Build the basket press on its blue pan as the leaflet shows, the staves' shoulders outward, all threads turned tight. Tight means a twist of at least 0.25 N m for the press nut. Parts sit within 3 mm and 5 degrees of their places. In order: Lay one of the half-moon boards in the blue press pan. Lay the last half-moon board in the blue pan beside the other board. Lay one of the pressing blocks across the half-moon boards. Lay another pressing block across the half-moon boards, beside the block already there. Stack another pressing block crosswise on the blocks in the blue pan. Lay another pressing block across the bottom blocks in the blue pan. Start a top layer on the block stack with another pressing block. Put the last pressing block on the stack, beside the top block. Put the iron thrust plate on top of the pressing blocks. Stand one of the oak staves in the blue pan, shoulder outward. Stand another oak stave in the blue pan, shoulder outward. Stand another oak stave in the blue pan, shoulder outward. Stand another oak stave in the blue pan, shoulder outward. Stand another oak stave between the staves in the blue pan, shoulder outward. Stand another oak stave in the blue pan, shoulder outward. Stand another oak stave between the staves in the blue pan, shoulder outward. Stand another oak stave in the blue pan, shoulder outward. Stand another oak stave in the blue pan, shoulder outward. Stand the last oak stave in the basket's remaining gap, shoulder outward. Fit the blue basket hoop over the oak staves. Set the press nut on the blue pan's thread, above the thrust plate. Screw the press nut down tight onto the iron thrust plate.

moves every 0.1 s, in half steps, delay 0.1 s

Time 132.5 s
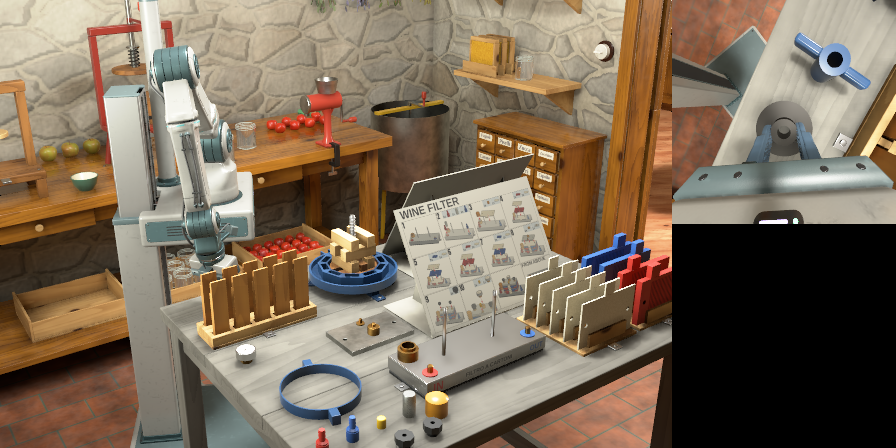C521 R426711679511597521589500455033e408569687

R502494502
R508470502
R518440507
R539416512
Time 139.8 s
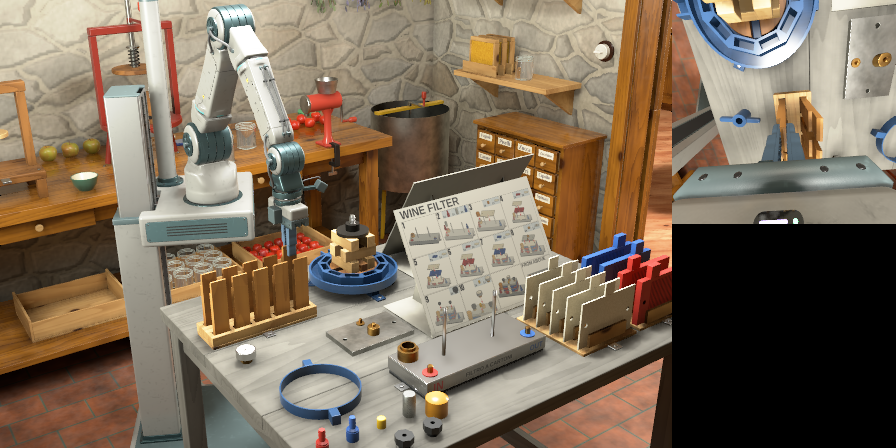C521 R469675670500600500553500415007e437550716

R506440504500474500500
R513454511500450500500
R525468521502434500500
R533476526502428500500
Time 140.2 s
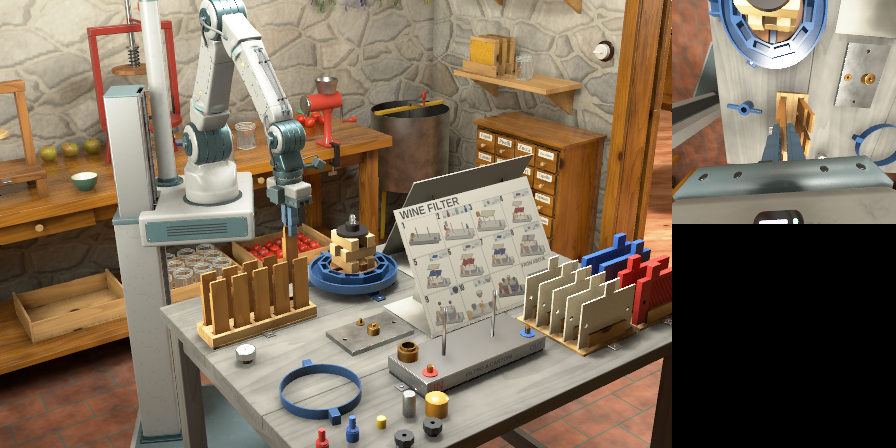C521 R471664671500600500571500429007e432545723

R538484532500426500500
R542488535500426500500
R546490539500426500500
R550494539500426500500
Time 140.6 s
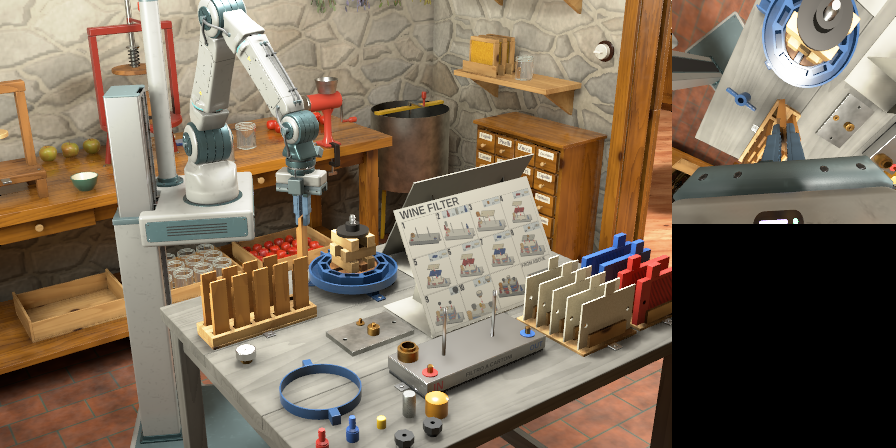C521 R479661678500600500596500473007e431544725

R550498539500426498500
R548500539502426500500
R544502537502428500500
R542508535500428500500
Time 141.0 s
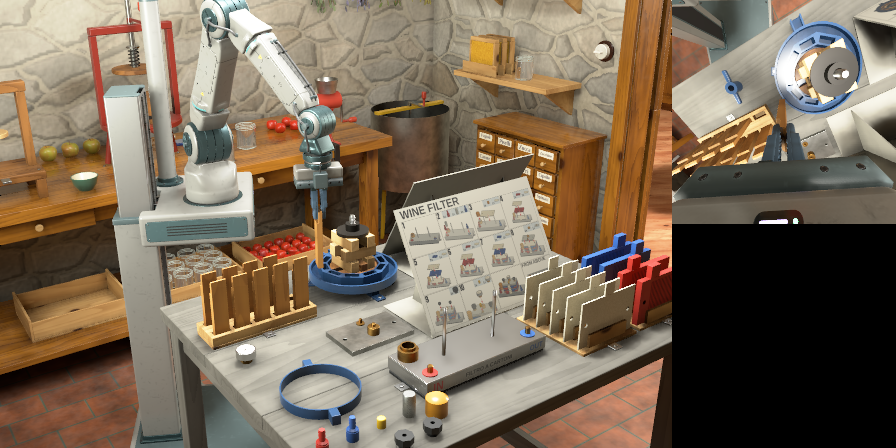C521 R488660686500600500597500524007e433545726

R536514530500426498500
R531520526500428500500
R521528515500442500500
R512532509500460500500
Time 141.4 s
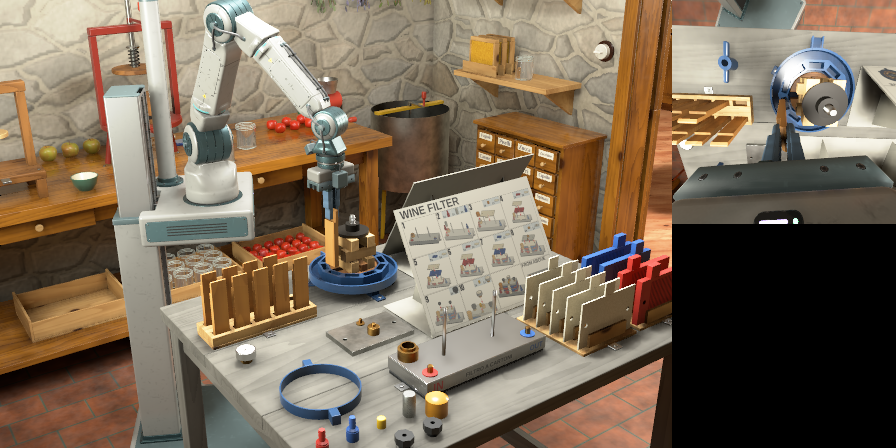C521 R495663691500600500574500568007e435546723

R504522504500480500500
R500508502500492500500
hold
hold
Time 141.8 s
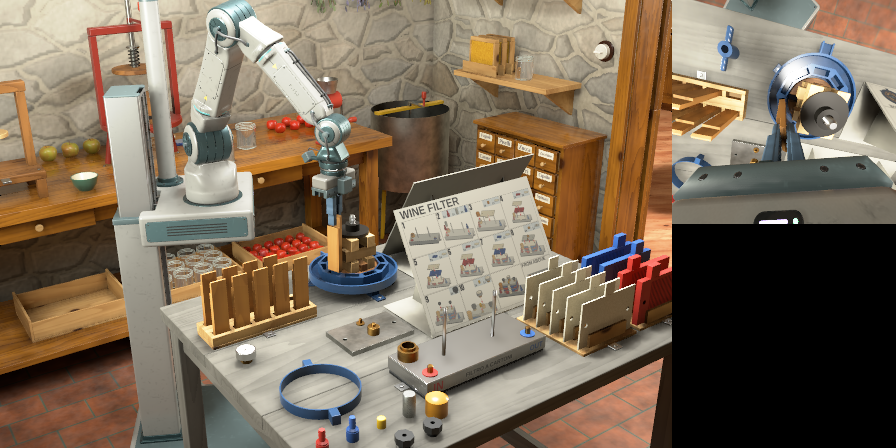C521 R496667692500600500564500577007e437548720

hold
R498512500
R496526500502500500500
R496536500
R498536500
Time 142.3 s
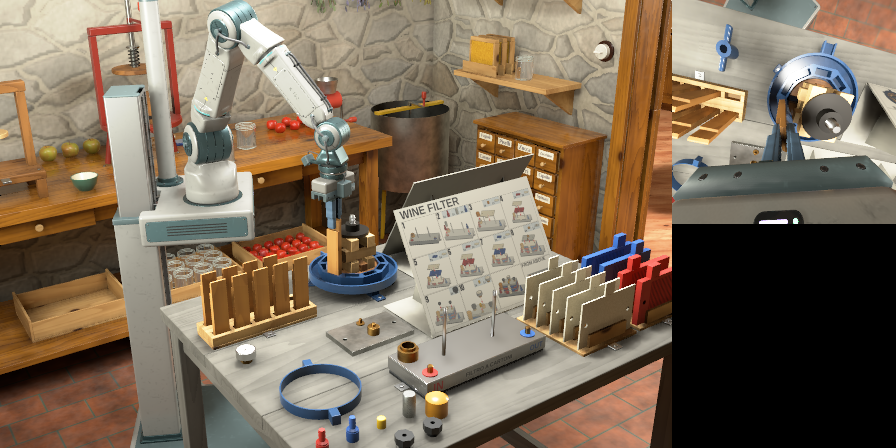C521 R496670692500600500564500577007e438549719

R500528502
R500518502500500500500
hold
hold
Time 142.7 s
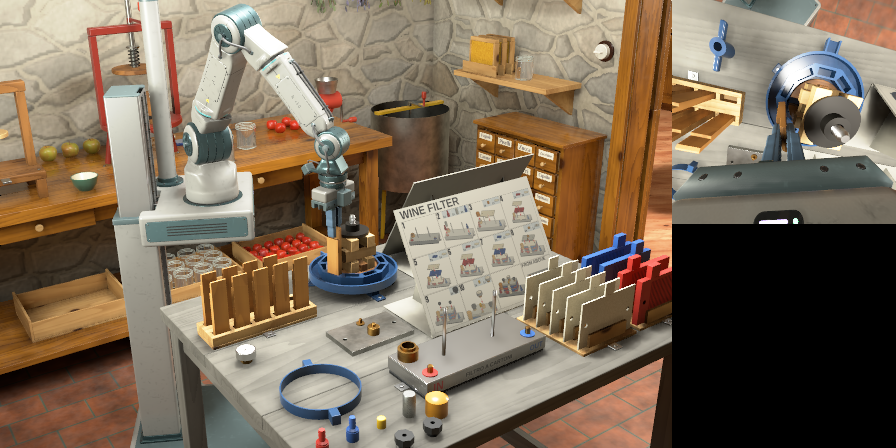C521 R496675692500600500564500577007e440551716

hold
R500504500502500500513
hold
hold
hold
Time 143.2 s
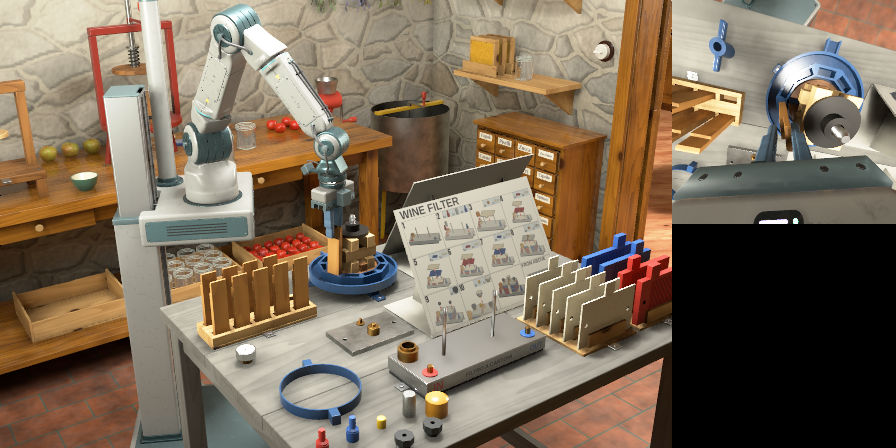C521 R496675692500600501564499577020e440551716

R500498500
R500478500
R500452498498504500500
R496440496498522500500
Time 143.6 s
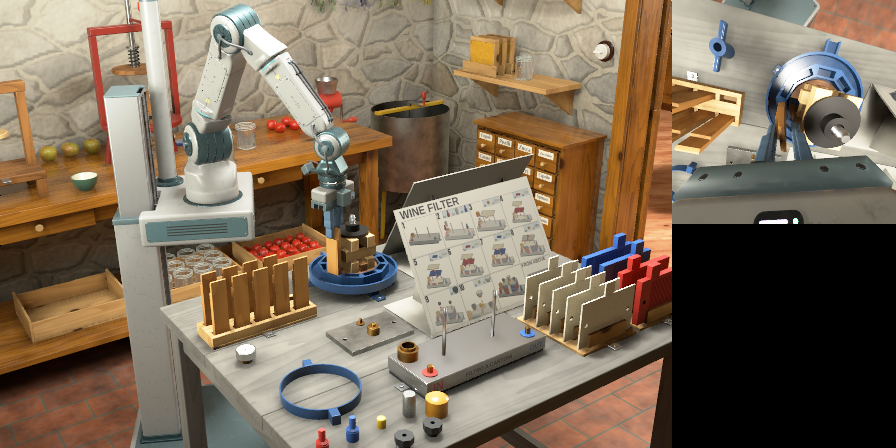C521 R496674692500600501564499577020e440551717

R494446492500542500500
R489462481500560500500
R484476473500570500506
R478488465500576500500
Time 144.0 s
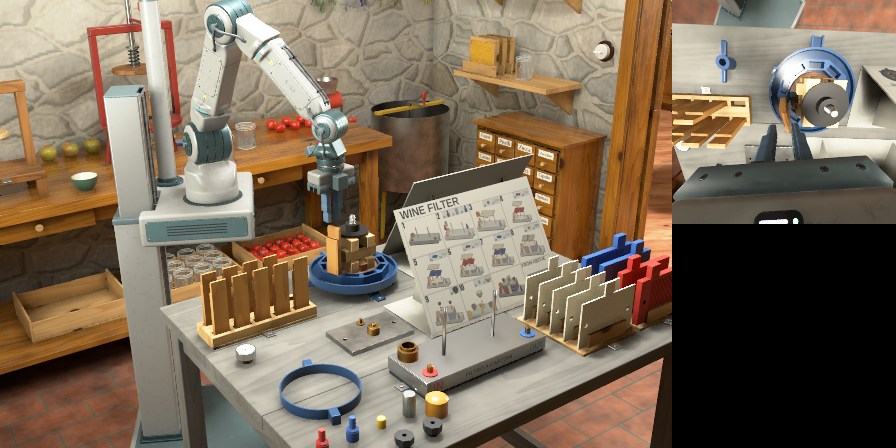C521 R495664690501600500581499559020e436547723

R476496459500576500500
R473502454500576500500
R471506452500574500500
R469512450500574500500
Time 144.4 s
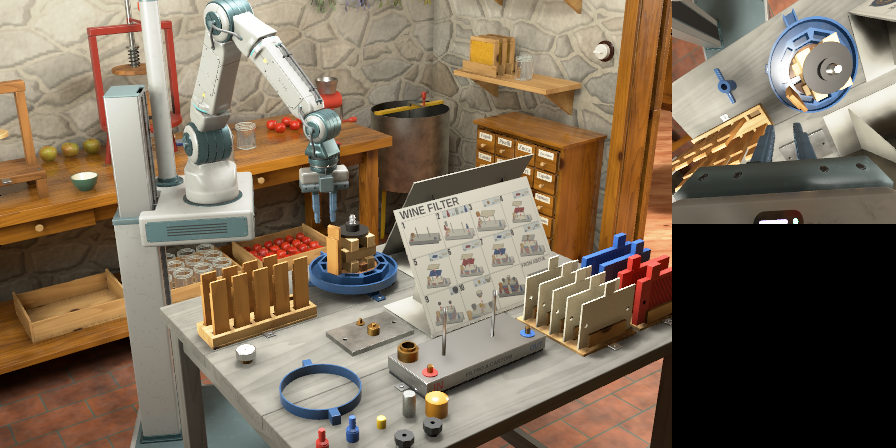C521 R490662682501600500599499510026e435546723

R469514448500574500500
R469518448500576502500
R467518446500576502500
R467522446500574500500
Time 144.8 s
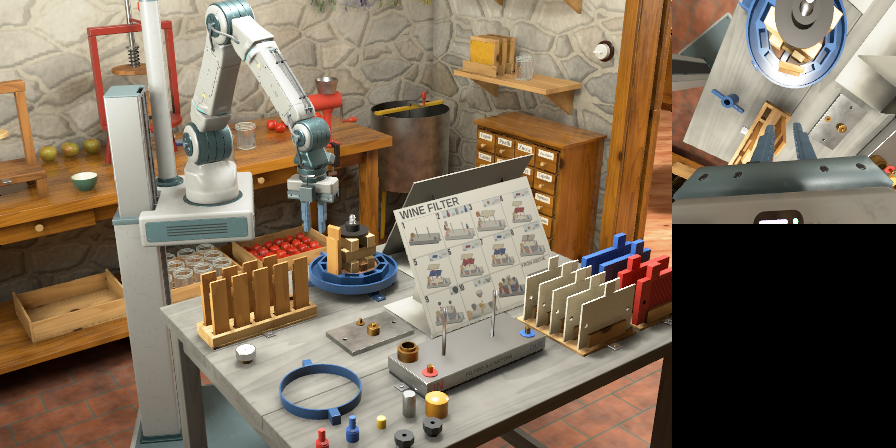C521 R484665672500600500591500460026e437548720

R467522444498570500500
R473520454500558500500
R480514467500544500500
R489508483500524500500
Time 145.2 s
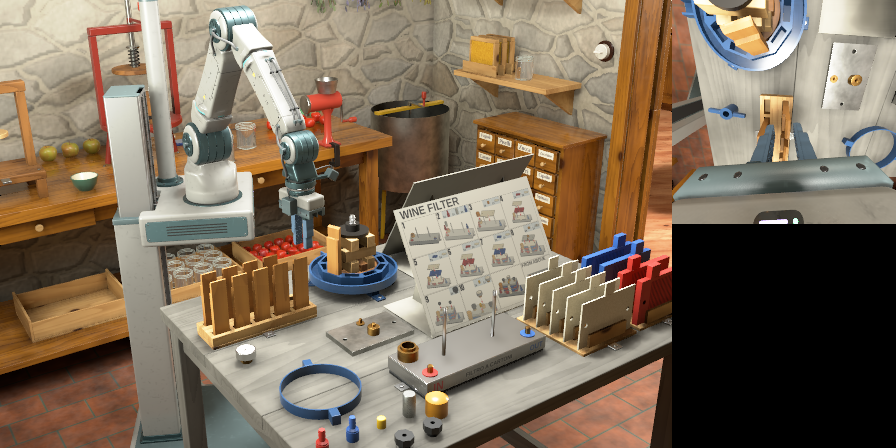C521 R477669661500600500562500422026e439551715

hold
hold
hold
R500500500
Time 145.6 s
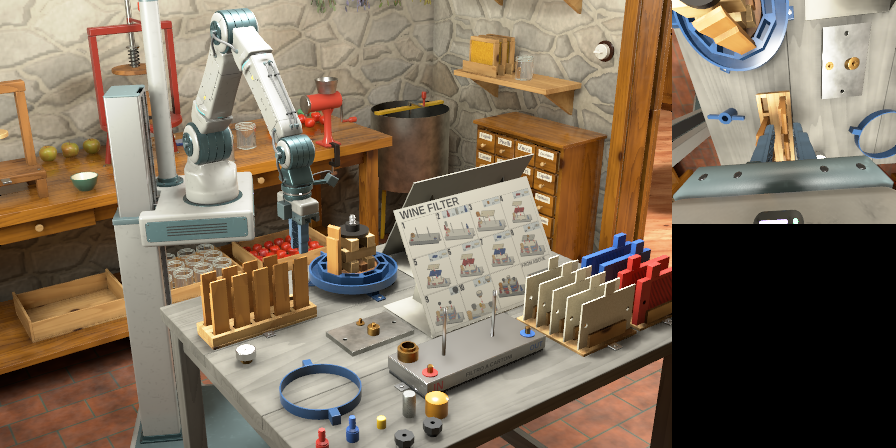C521 R476670659500600500554500416026e439552714

R500510500
R500528498
R500544498
R498548500
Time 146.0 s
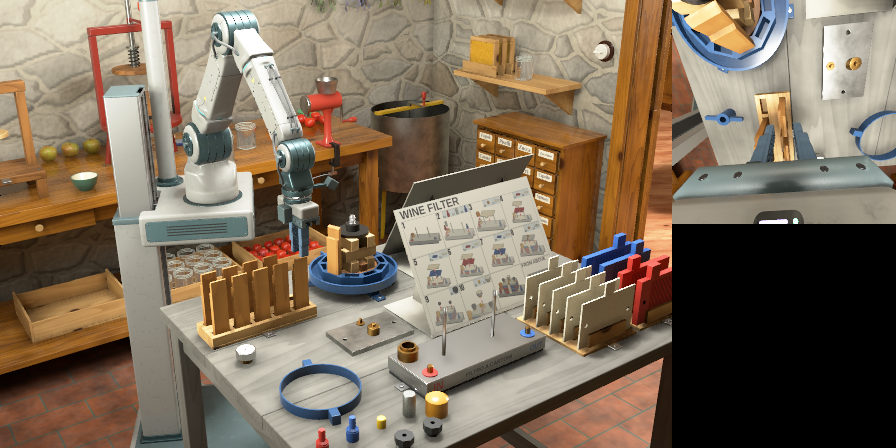C521 R476674659500600500554500416026e440553713

R500540500
R500528502
R500516500500500500474
R500508500
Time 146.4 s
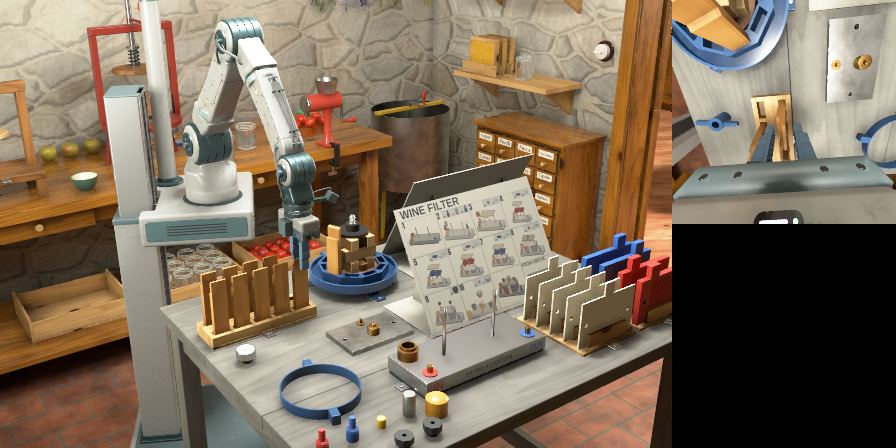C521 R476681659500600500554500416026e443557709

hold
hold
R500486500
R500460500
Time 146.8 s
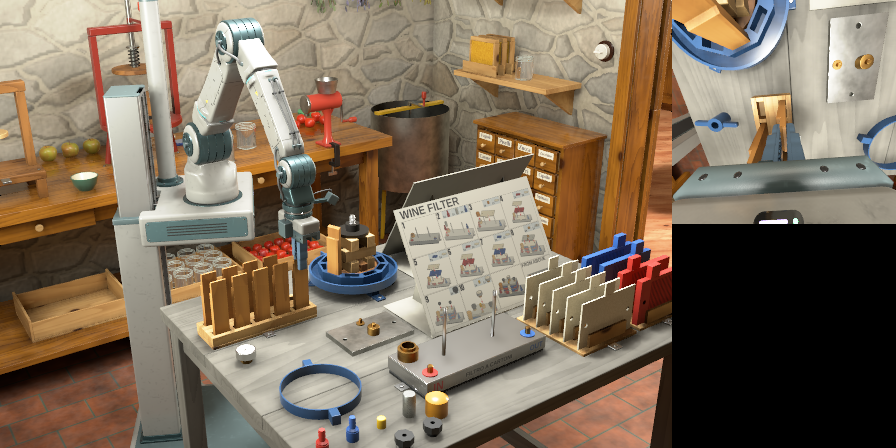C521 R476681659500600501554500416007e443557709

R500436500498502500500
R500424502
R500414502500512500500
R500400500500528500500
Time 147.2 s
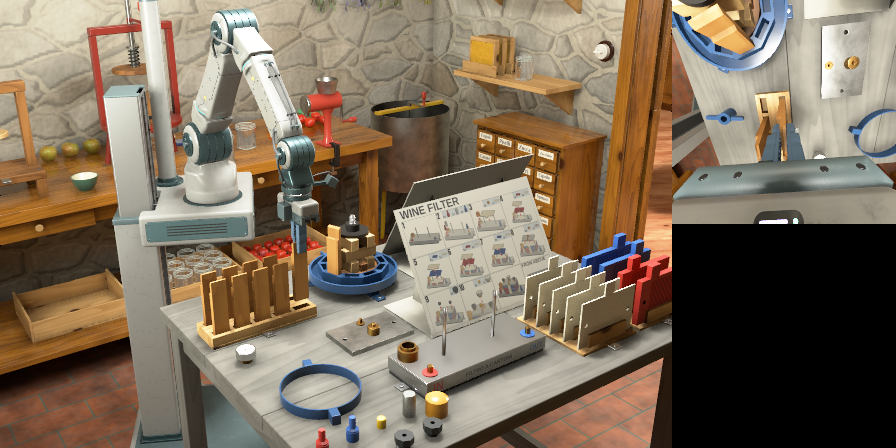C521 R476669659500600500553500415007e440552714

R504388504500542500500
R511386515500550500500
R530396530502554500500
R549414549502556500500
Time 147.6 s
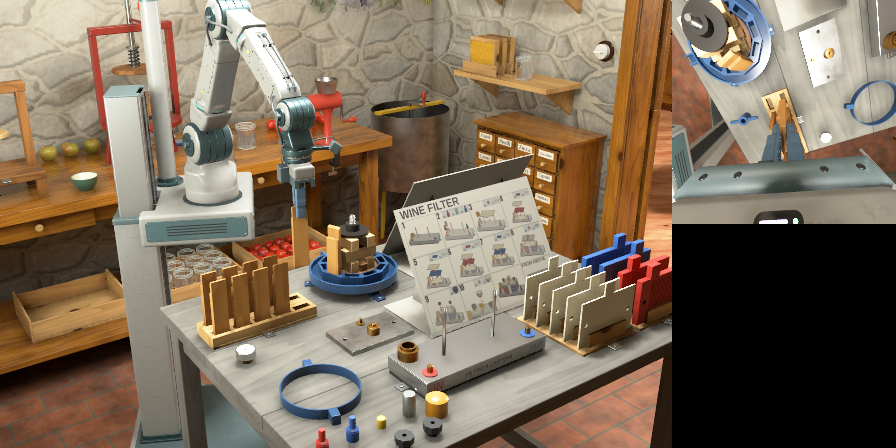C521 R477647661500600499526499403007e435546725

R564438566500556502500
R576458579500552500500
R581472585500550500500
R581480585500548500500
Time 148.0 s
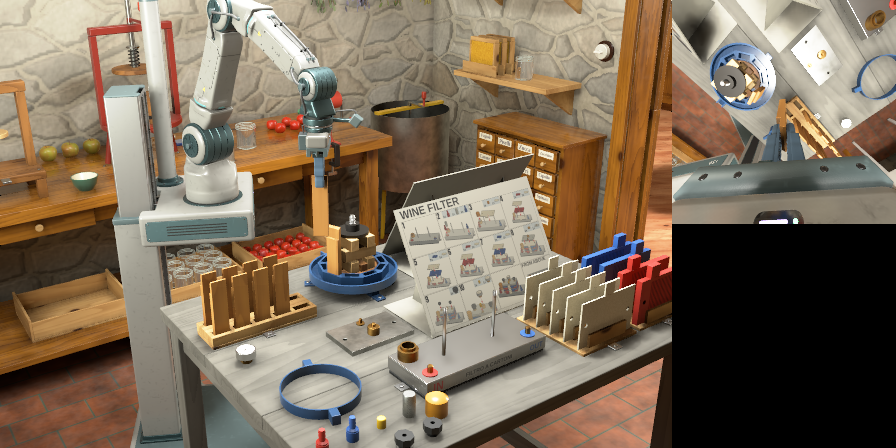C521 R491635675500600500489500401007e435542734

R583482585500546500500
R583480585500546500500
R583480585500548500500
R581484585500550498500
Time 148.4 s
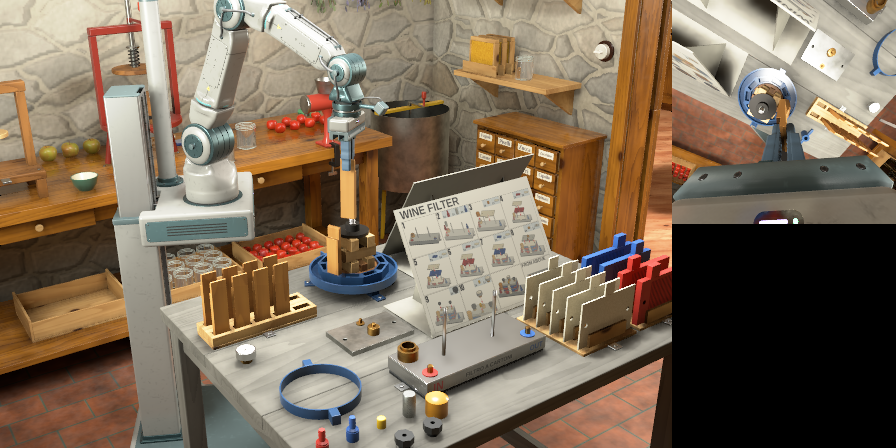C521 R507631692499600499458499409007e439542740

R579504581500554498500
R572534574500560498500
R557570557502562500500
R534596534502560500500
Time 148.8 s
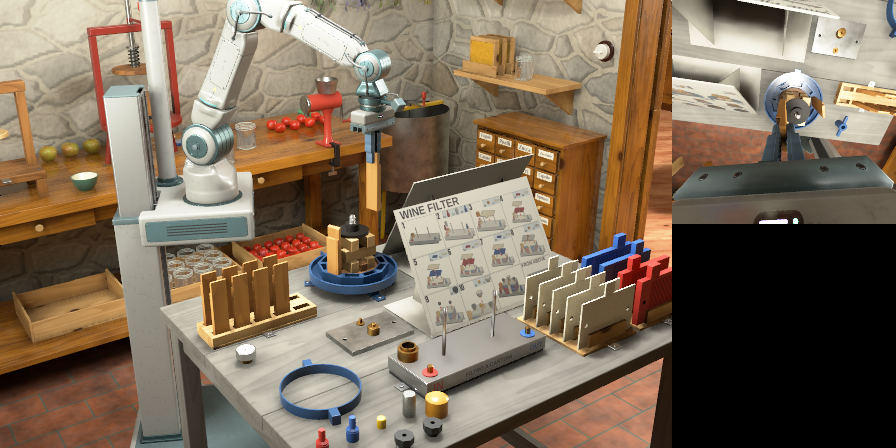C521 R522634708500600500427499432007e447544744

R513612513500554498500
R502618502500550498500
R500608500500542498500
R500592500500532500500
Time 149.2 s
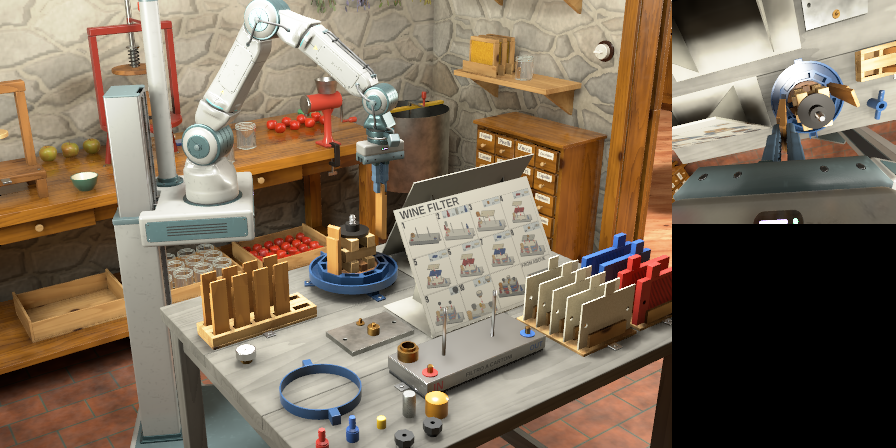C521 R525656711500600500407500463007e457549744

R500562500500520500500
R498528500500510500500
R498506500
hold
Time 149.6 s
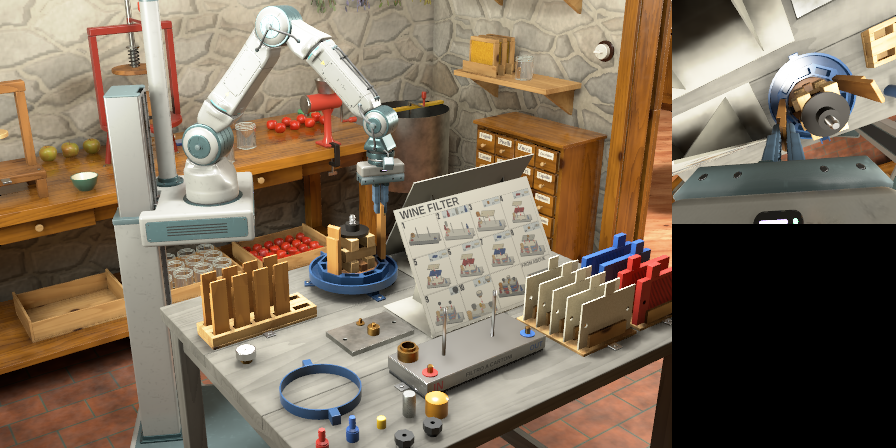C521 R525667710500600500403500475007e464554743

hold
R498512500
R496524500500500498500
R498536500
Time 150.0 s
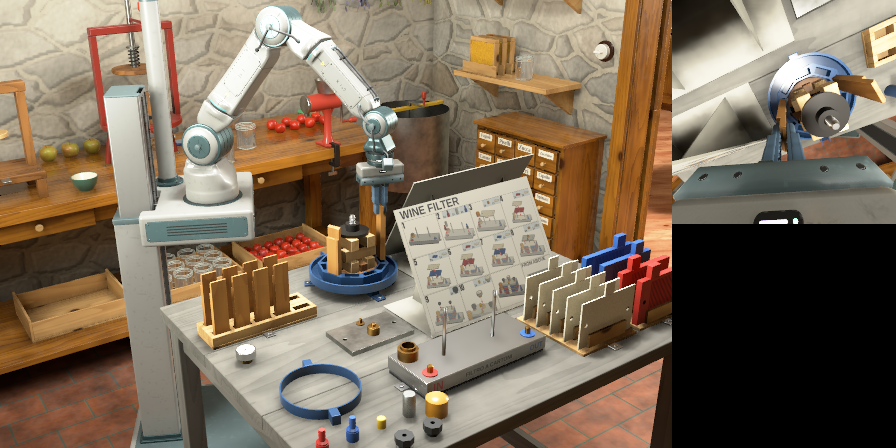C521 R525669711500600500403500475007e464554743

R500536498
R500530500
R500518500
R498508500
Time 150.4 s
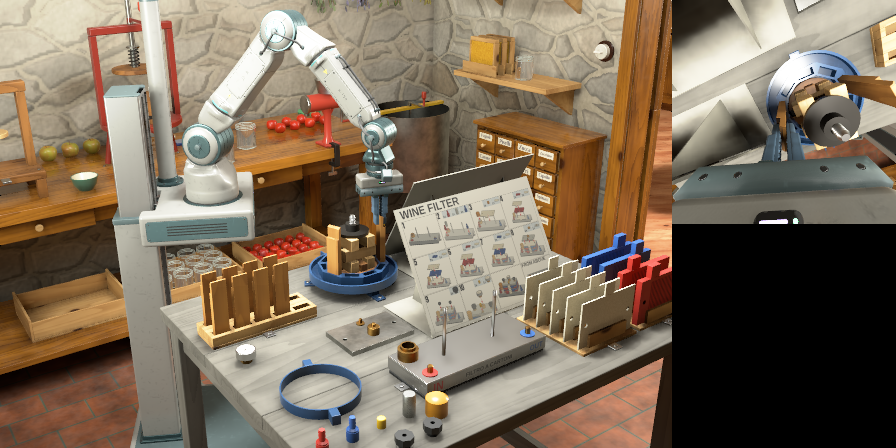C521 R525675710501600500403501475007e467556741

hold
hold
R500504500500500500513
hold
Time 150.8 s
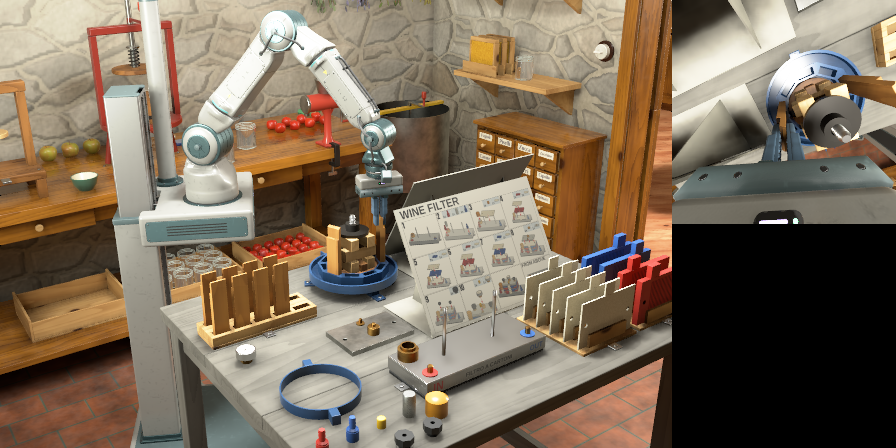C521 R525675710501600500403501475007e467556741

hold
hold
R498484500
R500458500
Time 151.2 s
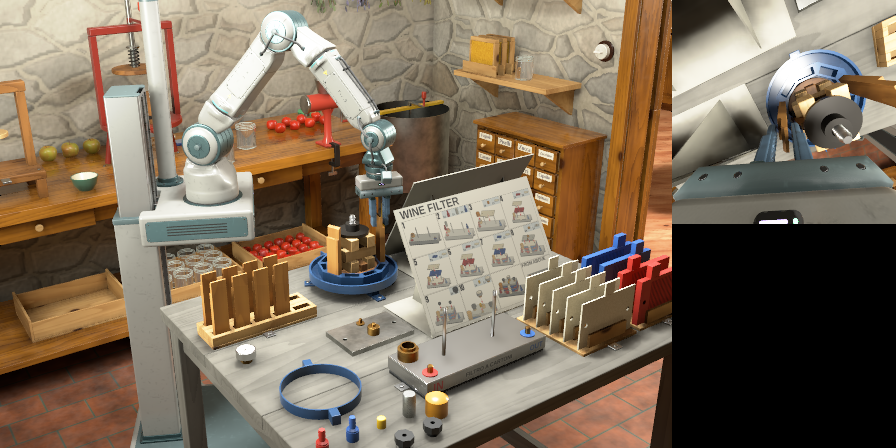C521 R525676710501600500403501475020e467557741

R494430496500508500500
R483414487500526500500
R460420472500544500500
R433442452500556500500
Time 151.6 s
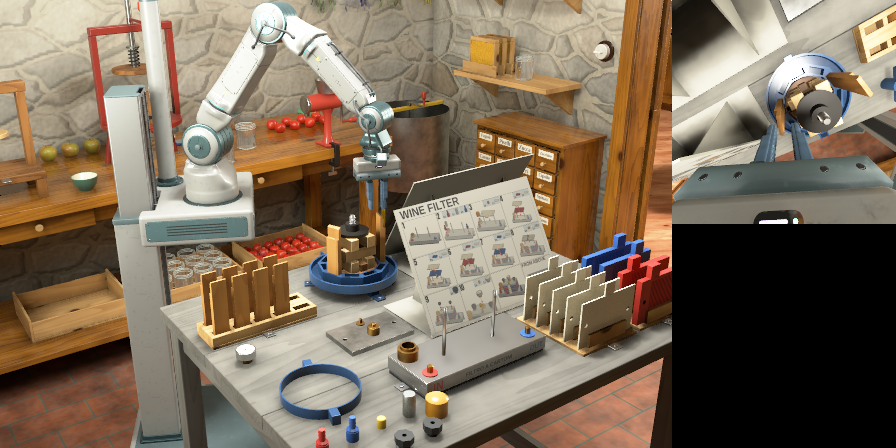C521 R522662709501600500401501486020e461552744

R412468437500560502506
R402490430500558502500
R402508430500554502500
R402518432500550500500e471492474
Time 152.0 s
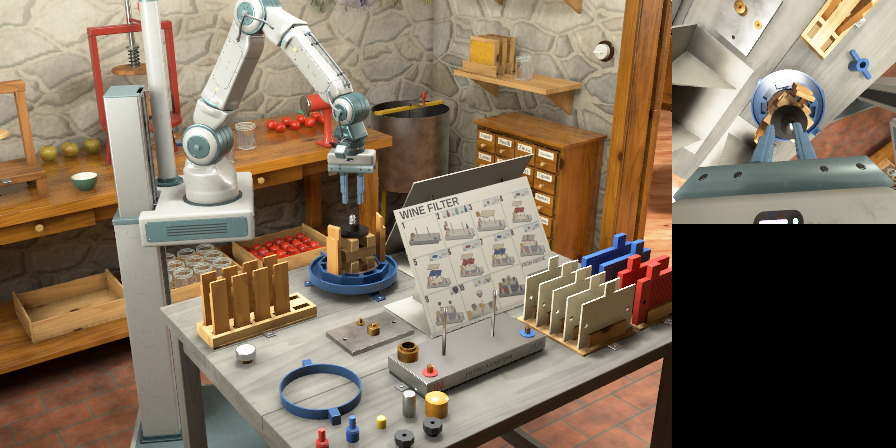C521 R505656696501600500403501526026e451546744

R404524432500546500500
R404528432500544500500
R404532432500542502500
R406532432500542502500
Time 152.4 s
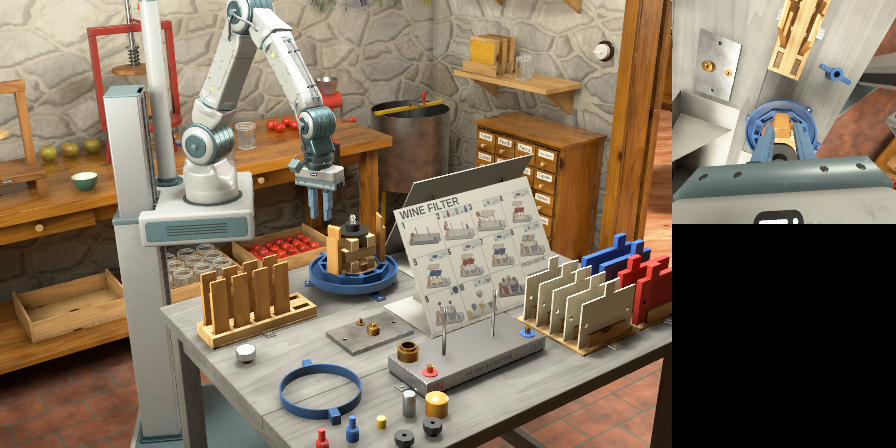C521 R484662681501600500419501558026e446545737

R404532432500542500500
R406532432500542500500
R411530439500538500500
R427524448500532502500
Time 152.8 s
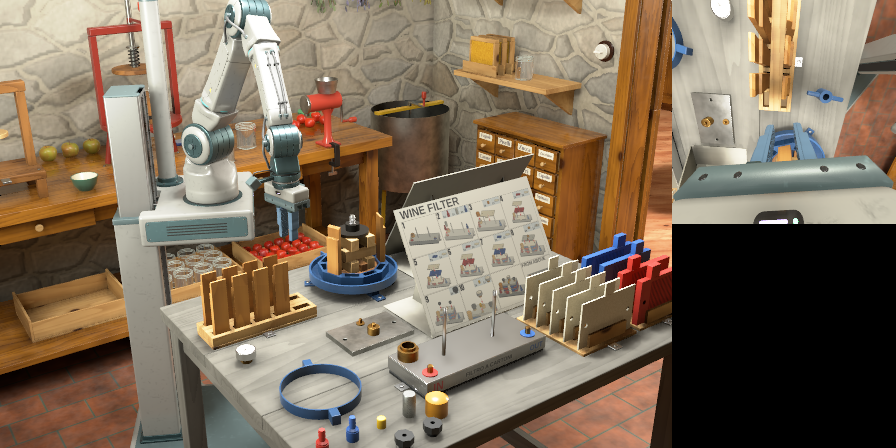C521 R467668669500600500436500577026e446547730

R450516465500522502500
R477508483
hold
hold
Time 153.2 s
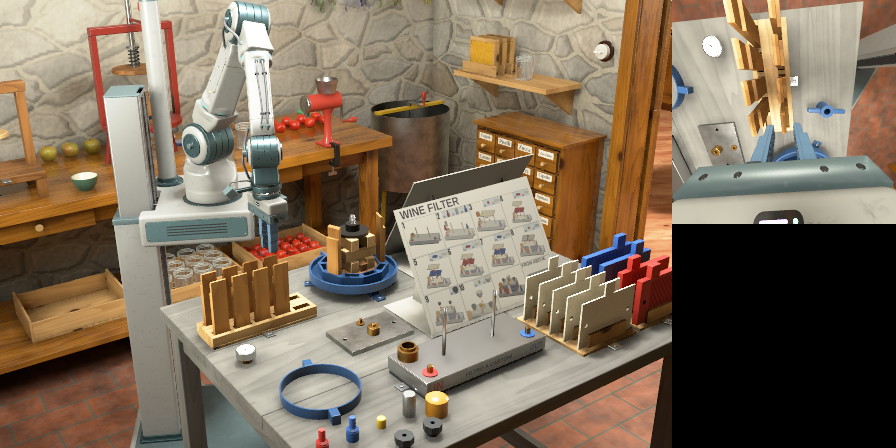C521 R458671663500600500446500584026e446550724

hold
R498516500
R498534500
R498546500
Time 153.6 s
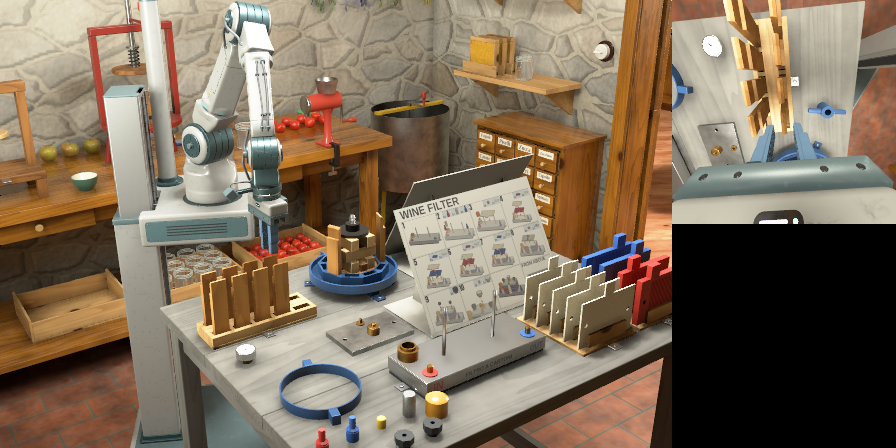C521 R458673663500600500446500584026e446550724

R498544498
R500534500
R500524500500502498474
hold
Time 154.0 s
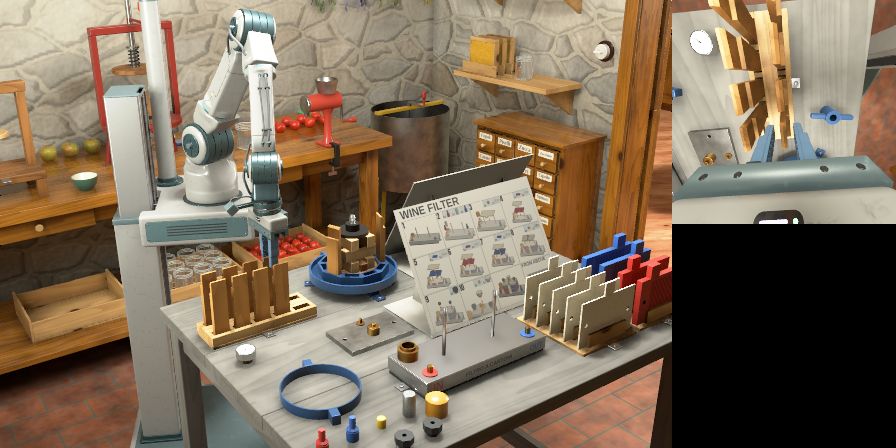C521 R458681662500600500446500584026e449554719

R498504500500500500500
hold
R500498500
R500474500
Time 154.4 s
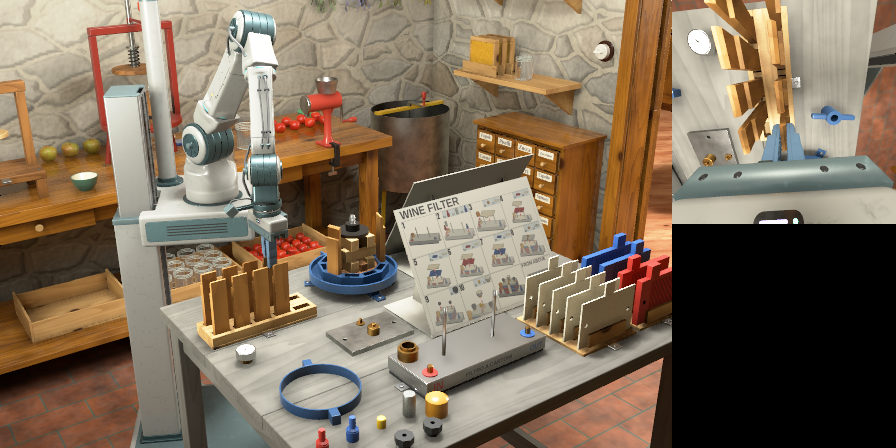C521 R458681662500600500447500585007e449554718

R500448500
R500426500
R504422502500496500500
R517418509500474500500
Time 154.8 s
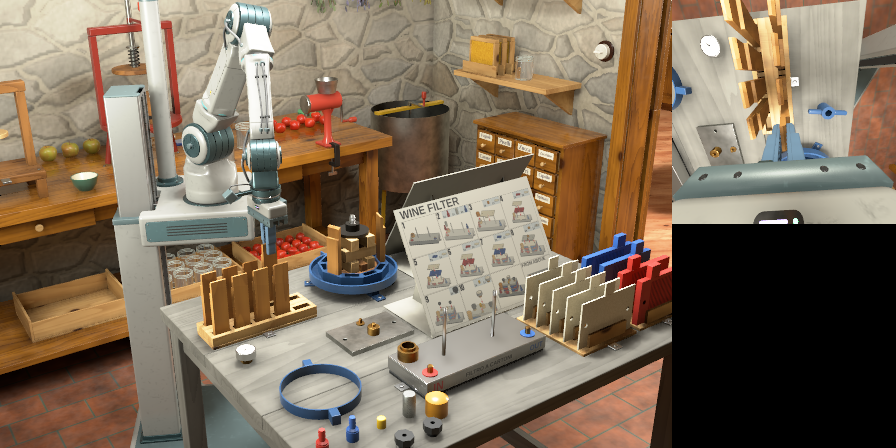C521 R458671662500600500446500584007e447551723

R535418518500448500500
R545424525500430500500
R550436527500424500500
R552444527500422500500
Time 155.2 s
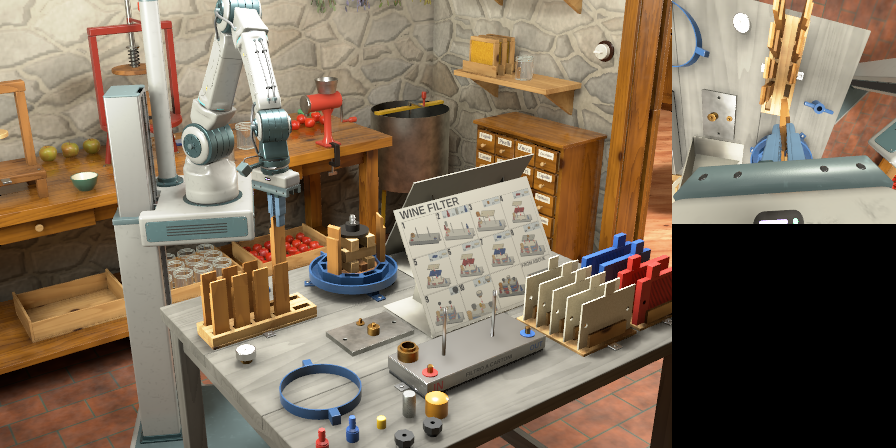C521 R465655666500600500420500560007e440544732

R554448527500422500500
R552450527500422500500
R552452527502422500500
R552450527500420500500
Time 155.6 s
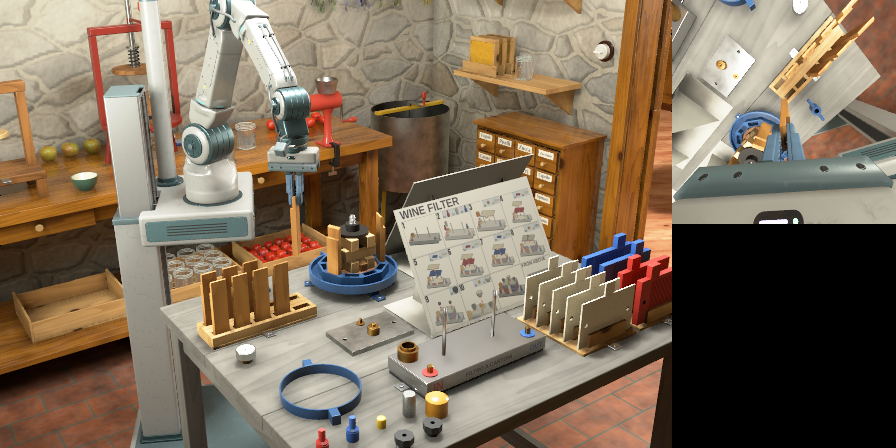C521 R475645672500600500400500510007e436542737

R552450527500420500500
R552450527500422500500
R552452527500422500500
R552452527500422500500
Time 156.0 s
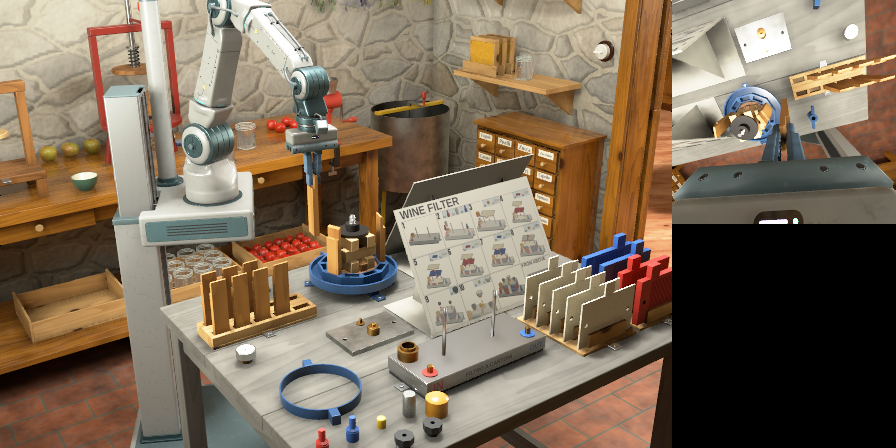C521 R486635677500600500410500456007e435541740

R552452527500422500500
R552454527500422500500
R552462527500420500500
R552480527500420500500
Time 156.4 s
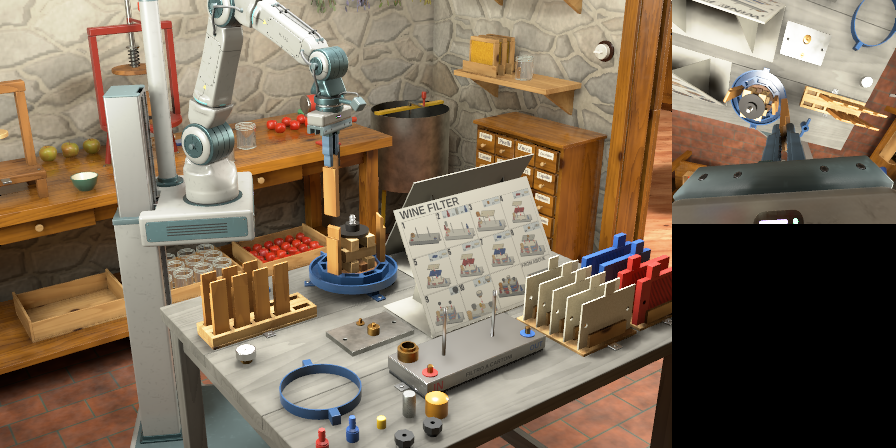C521 R497625683500600500446500416007e435540741

R551504525500424500500
R539550520502444502500
R525590514500464500500
R512616507500482500500e532520472
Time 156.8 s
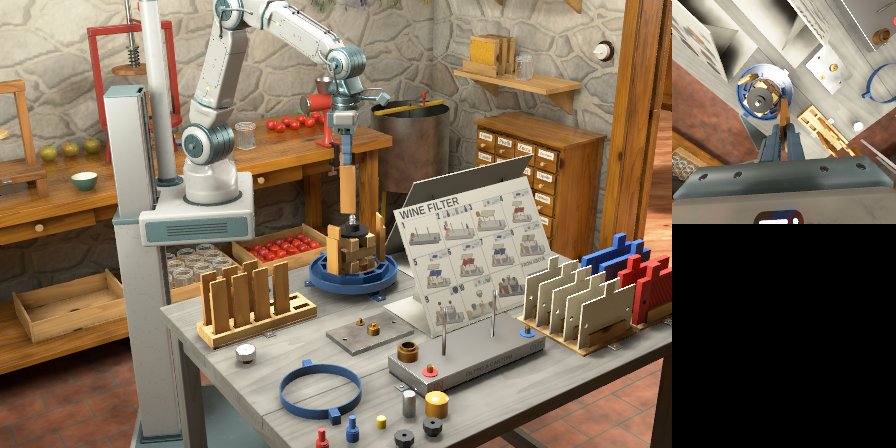C521 R505630688499600500489500401007e439542740

R504618502
R500620500
R500616500
R500602500
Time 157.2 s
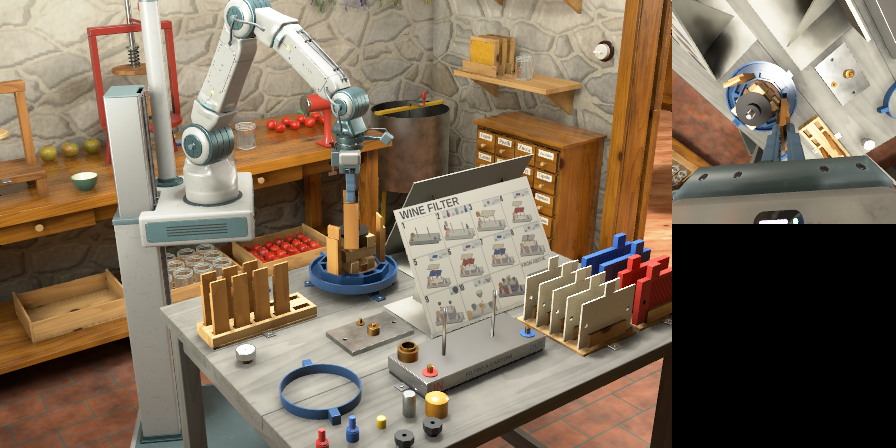C521 R506654688500600500494500400007e446546734

R498578500
R500544500
hold
R500500500
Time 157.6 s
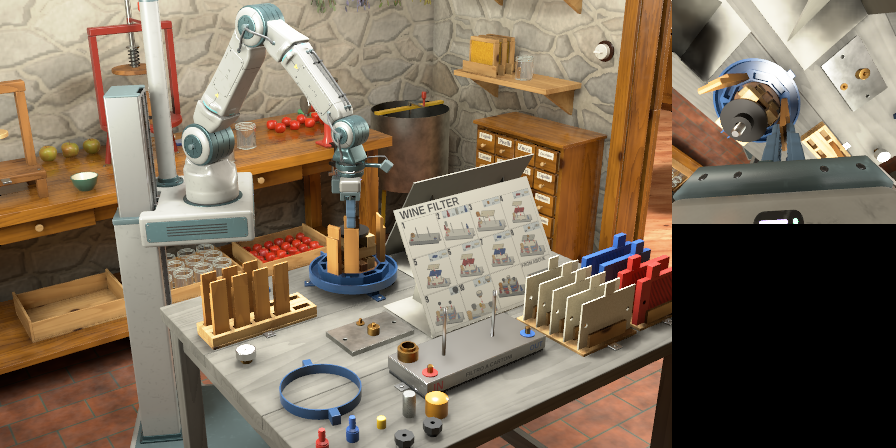C521 R506667688500600500494500400007e453551730

hold
hold
R500512498
R498526498
R498536500
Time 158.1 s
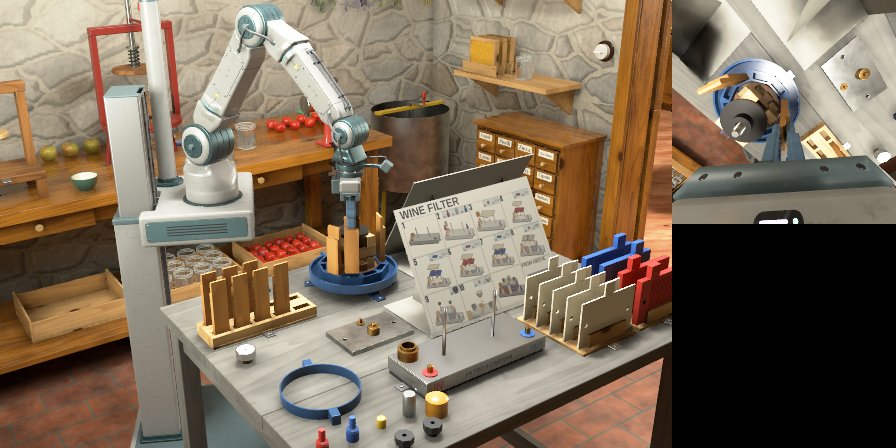C521 R506668688500600500494500400007e453552729

R498534500
R500526500
R500518500
hold
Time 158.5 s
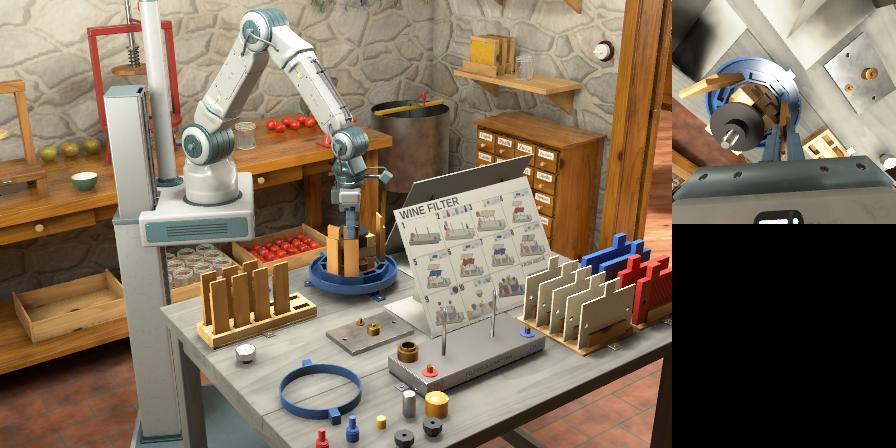C521 R506675688500600500494500400007e456554727

hold
R500504500500500500513
hold
hold
